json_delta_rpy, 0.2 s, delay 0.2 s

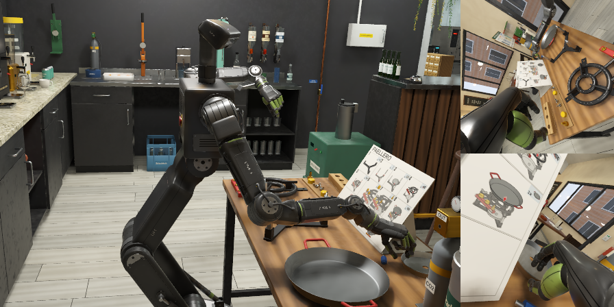R 612 -416 36, 34 -16 -92, 84 -38 38, 22, tips 15 28 125, 24 65 125, 6 65 125, -10 40 66, -21 39 59. L 405 428 312, 42 -2 -91, -15 98 -9, 17, tips 16 -24 124, 15 -70 125, 7 -44 74, -10 -40 66, -21 -39 59. Base. Camera -184 -1613 734, 18 94 -28, 98 -17 5

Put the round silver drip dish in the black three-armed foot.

{"left": {"position": {"x": -0.4, "y": 0.1, "z": 0.1}}}
